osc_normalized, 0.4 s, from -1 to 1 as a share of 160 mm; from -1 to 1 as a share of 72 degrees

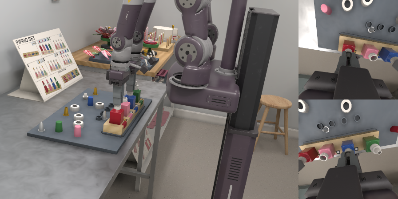R 316 -40 140, 0 0 -100, -1 -100 0, 15. L 316 129 140, -1 0 -100, -1 -100 0, 15. Base. Camera -22 1276 596, 18 -92 -35, -97 -22 10

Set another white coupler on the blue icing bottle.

[0.001, -0.001, 0.025, 0.000, 0.000, 0.000, 0.28, 0.002, -0.001, 0.024, 0.000, 0.000, 0.000, 0.28, 0.000, 0.000, 0.000]
